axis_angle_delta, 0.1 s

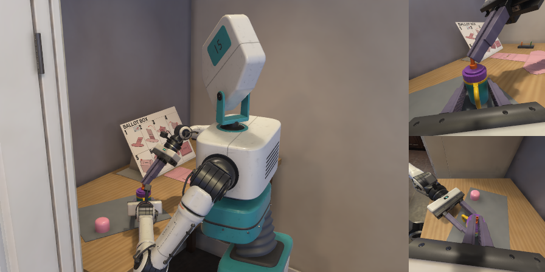R 476 -149 139, 36 62 -69, 87 -49 2, 7. L 482 -143 55, 49 -82 -30, -86 -52 0, 58. Base. Camera -332 1264 913, 34 -88 -33, -93 -37 2

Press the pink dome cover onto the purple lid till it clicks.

right position: -0.1 0.0 -0.2; rotation: -0.74 0.67 -0.07 1.3; gripper: 0.0
left position: 0.0 0.0 0.0; rotation: 0.06 0.99 -0.14 0.1; gripper: 4.8
base: 0.0 0.0 0.0
